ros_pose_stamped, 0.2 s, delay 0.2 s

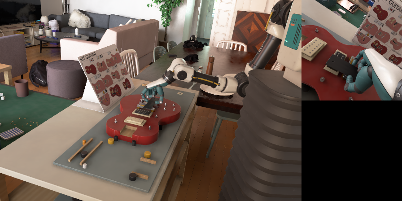R 504 -290 89, 6 16 -99, 94 -34 0, 20, tips 17 22 107, 17 70 108, 6 45 63, -10 43 56, -22 42 51. Base. Camera 607 862 604, -8 -91 -40, -100 5 9
pose: {position: {x: 0.5037, y: -0.2896, z: 0.0886}, orientation: {x: -0.816, y: -0.571, z: -0.069, w: 0.048}}
gripper: {position: 0.0205}
thumb: {thumb_x: 0.0169, thumb_y: 0.0220, thumb_z: 0.1072}
index: {index_x: 0.0170, index_y: 0.0699, index_z: 0.1081}
middle: {middle_x: 0.0063, middle_y: 0.0450, middle_z: 0.0630}
ring: {ring_x: -0.0105, ring_y: 0.0432, ring_z: 0.0562}
little: {little_x: -0.0218, little_y: 0.0420, little_z: 0.0512}
base: {forward: 0.0000, left: 0.0000, turn_left: 0.000}

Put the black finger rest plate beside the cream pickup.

pose: {position: {x: 0.5033, y: -0.2866, z: 0.0901}, orientation: {x: -0.816, y: -0.571, z: -0.068, w: 0.047}}
gripper: {position: 0.0050}
thumb: {thumb_x: 0.0166, thumb_y: 0.0320, thumb_z: 0.1039}
index: {index_x: 0.0188, index_y: 0.0590, index_z: 0.1032}
middle: {middle_x: 0.0062, middle_y: 0.0451, middle_z: 0.0630}
ring: {ring_x: -0.0107, ring_y: 0.0435, ring_z: 0.0558}
little: {little_x: -0.0214, little_y: 0.0420, little_z: 0.0512}
base: {forward: -0.0019, left: 0.0651, turn_left: -0.007}
